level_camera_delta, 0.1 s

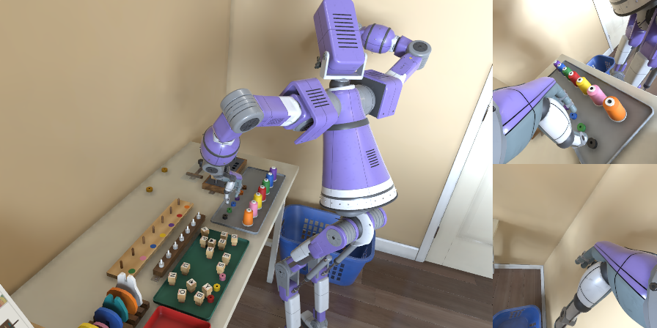R 421 452 1816, 0 100 0, -59 0 80, 96, tips 15 -12 123, 21 106 124, 4 106 125, -13 107 122. L 8 796 1168, 0 100 0, -56 0 -83, 26, tips 15 -19 124, 15 -75 126, 6 -44 74, -10 -40 66. Base. Camera 893, 4 48 87, 100 -8 0

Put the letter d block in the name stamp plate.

R500500500 L507500438499475499499t500500500m500500500r500499499 B500500500
